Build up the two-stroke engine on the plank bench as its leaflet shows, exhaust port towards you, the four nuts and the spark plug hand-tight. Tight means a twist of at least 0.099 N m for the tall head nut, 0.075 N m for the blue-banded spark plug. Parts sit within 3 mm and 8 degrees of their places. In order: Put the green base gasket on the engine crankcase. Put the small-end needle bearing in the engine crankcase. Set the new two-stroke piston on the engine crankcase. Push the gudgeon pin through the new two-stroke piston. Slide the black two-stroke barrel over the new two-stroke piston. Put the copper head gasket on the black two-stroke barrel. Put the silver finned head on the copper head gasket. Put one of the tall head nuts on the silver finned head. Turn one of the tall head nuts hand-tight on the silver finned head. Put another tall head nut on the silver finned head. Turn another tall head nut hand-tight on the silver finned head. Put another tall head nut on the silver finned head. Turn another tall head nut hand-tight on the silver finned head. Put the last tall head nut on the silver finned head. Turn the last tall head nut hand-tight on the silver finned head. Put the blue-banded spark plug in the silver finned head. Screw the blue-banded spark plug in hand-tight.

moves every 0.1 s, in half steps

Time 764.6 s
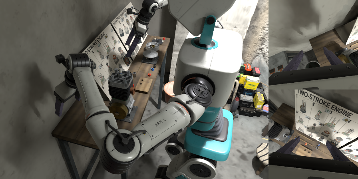C540 R494653513458591496493501600120e587584554 L436653403465591523555500584093e494610322

hold
hold
hold
hold
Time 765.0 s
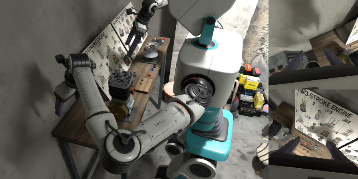C540 R494653514458591497492500600120e587584554 L436653403465591523555500584093e494610322

hold
hold
hold
hold
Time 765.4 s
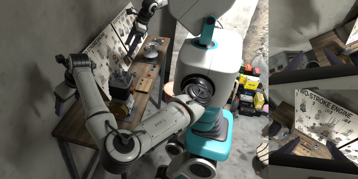C540 R494653514458591497492500600120e587584554 L436653403465591523555500584093e494610322

hold
hold
hold
hold
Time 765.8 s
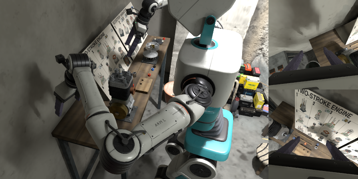C540 R494653514458591497492500600120e587584554 L436653403465591523555500584093e494610322

done
